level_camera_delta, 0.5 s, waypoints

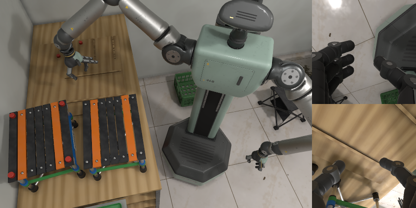R -411 1027 859, 10 99 1, 65 -8 75, 54, tips 0 -39 145, 23 102 130, 0 32 146, -23 102 129. L 627 1515 526, 0 100 0, -95 0 31, 30, tips 0 25 145, 23 -23 146, 0 -23 146, -23 -23 146. Base. Camera 2050, 0 84 54, 100 0 0

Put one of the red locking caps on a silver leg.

R459584637496453509492t500506500i500501499m500499500r500501498 L500500500500500500499t500500499i500500500m500500500r500500500 B500500500
